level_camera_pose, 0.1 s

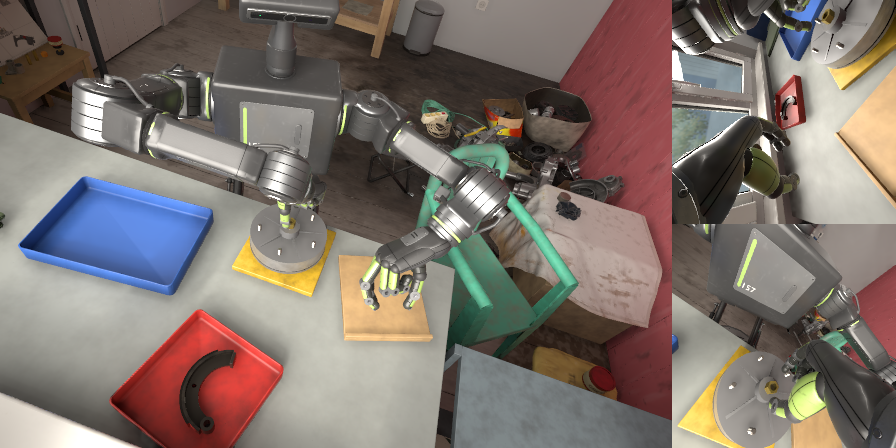R 10 596 524, 1 100 0, 30 0 95, 26, tips 15 18 124, 15 76 126, 6 44 74, -10 40 66, -21 39 60. L 187 560 322, 2 84 -54, 100 0 3, 42, tips 15 -18 125, 24 -75 125, 7 -76 125, -10 -40 66, -22 -39 60. Base. Camera 733, 13 76 64, 99 -16 0
R502649381501600500530500595026t500500500i500500500m500500500r500500500l500500500 L547640330502584446600500503042t500500500i500500500m500500500r500500500l500500500 B500500500

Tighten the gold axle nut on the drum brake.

R500645382504600498534500594047t500486500i500514500l500500499 Lm500499500
